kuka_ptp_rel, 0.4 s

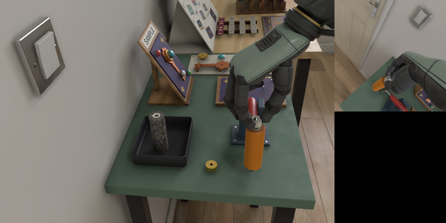R joints -2 5 107 5 -76 -8, 602 56 162, 0 0 -100, 98 18 0, 12, tips 19 41 148, 31 72 150, 8 72 150, -13 51 67. Torso joints 782. Base. Camera 688 538 530, 13 -80 -58, -99 -9 -10

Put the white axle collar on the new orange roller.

PTP_REL {A1 0.00, A2 -0.24, A3 -0.79, A4 0.02, A5 1.03, A6 -0.10}
GRIP(0.0)
SET_thumb({thumb_x -0.2, thumb_y -4.2, thumb_z 1.9})
SET_index({index_x 0.5, index_y 1.7, index_z 0.8})
SET_middle({middle_x 0.1, middle_y 2.2, middle_z 0.8})
